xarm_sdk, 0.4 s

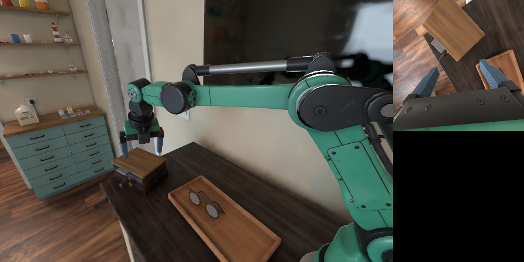R 455 115 169, 30 -5 -95, -33 -94 -6, 76. Camera 68 278 418, 66 -61 -44, -68 -73 0
arm.set_servo_cartesian([455.2, 115.2, 169.0, -176.6, -17.1, -20.0])
arm.set_gripper_position(850)

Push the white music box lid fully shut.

finish()
